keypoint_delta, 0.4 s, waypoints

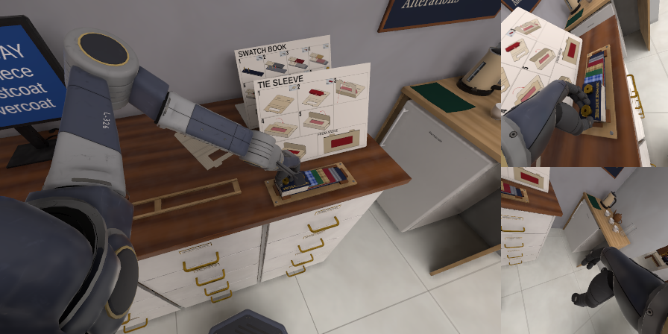R 499 365 -36, 0 100 0, 51 0 86, 63, tips 15 8 124, 24 85 125, 6 86 125, -10 40 66, -21 39 60. L 106 543 398, 0 100 0, -72 0 -69, 25, tips 15 -28 124, 24 -67 125, 6 -68 125, -10 -42 56, -22 -41 52. Base. Head 21 50. Camera 604, 0 77 64, 100 0 0

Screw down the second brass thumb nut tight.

R500500500503501503497500496t500500500i500500500m500500500r500501499l500500500 L500500500519500484481500516t500502500i500500500m500501500r500502506l501501505 B500500500 E500500
